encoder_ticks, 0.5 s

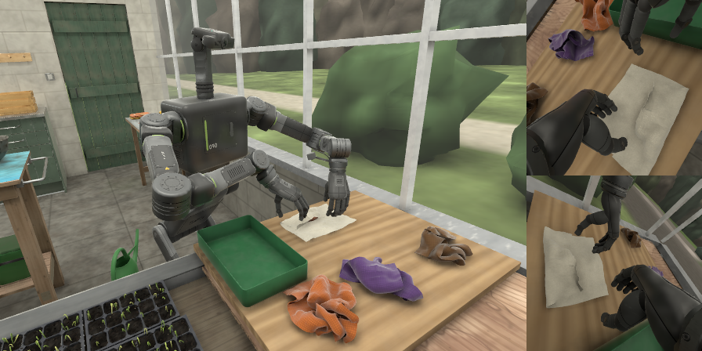R joints 72 26 -89 121 -143 71 -116, 381 36 870, 1 5 -100, 81 59 3, 54, tips 15 12 124, 21 81 125, 4 81 125, -12 81 122, -28 84 109. L joints 50 48 -51 105 69 -87 7, 415 212 842, -37 17 -91, -68 62 40, 54, tips 15 -12 124, 21 -81 126, 4 -82 125, -13 -82 122, -28 -84 109. Torso joints 282. Base. Camera 983 -700 1379, -66 66 -36, 72 69 -4
2870,2348,1035,3429,417,2859,728,54,15,12,124,21,81,125,4,81,125,-12,81,122,-28,84,109,2619,2590,1464,3246,2837,1062,2130,54,15,-12,124,21,-81,126,4,-82,125,-13,-82,122,-28,-84,109,282,0,0,2048

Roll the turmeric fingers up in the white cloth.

2892,2337,1017,3353,493,2752,584,54,15,12,124,21,82,125,4,81,125,-12,82,122,-27,84,109,2597,2619,1498,3198,2926,1144,1853,54,15,-13,124,21,-81,126,4,-81,125,-13,-81,122,-27,-84,109,282,0,0,2048
